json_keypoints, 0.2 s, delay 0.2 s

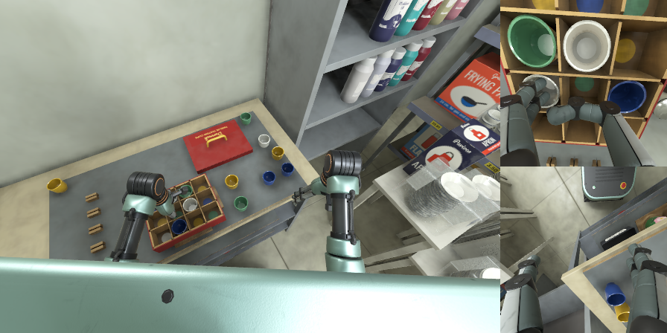R 401 -216 971, 0 0 -100, 0 100 0, 126, tips 0 -75 146, 12 74 147, -12 74 147. L 355 288 919, 3 1 -100, -87 -50 -3, 18, tips 0 -26 98, 12 -62 146, -12 -59 147. Base. Camera 121 3 1639, 52 2 -85, 4 -100 0
{"right": {"points": [401.6, -216.1, 1091.4, 401.4, -289.1, 971.4, 401.4, -143.0, 971.4], "thumb": [0.0, -74.9, 145.6], "index": [11.5, 73.7, 146.7], "middle": [-11.5, 73.7, 146.7]}, "left": {"points": [352.1, 286.9, 1038.7, 338.9, 278.2, 918.2, 371.9, 297.2, 919.2], "thumb": [0.0, -25.5, 98.3], "index": [11.5, -62.1, 146.4], "middle": [-11.5, -59.4, 146.6]}, "base": [0.0, 0.0, 0.000]}

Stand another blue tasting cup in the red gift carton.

{"right": {"points": [401.7, -215.9, 1091.5, 401.4, -288.9, 971.4, 401.4, -142.8, 971.5], "index": [11.5, 73.6, 146.8], "middle": [-11.5, 73.6, 146.8]}, "left": {"points": [364.0, 270.0, 1092.7, 351.5, 261.6, 972.3, 383.5, 279.9, 973.3], "thumb": [0.0, -26.8, 100.7], "index": [11.5, -61.7, 146.4], "middle": [-11.5, -59.3, 146.2]}, "base": [-0.1, 0.0, 0.000]}
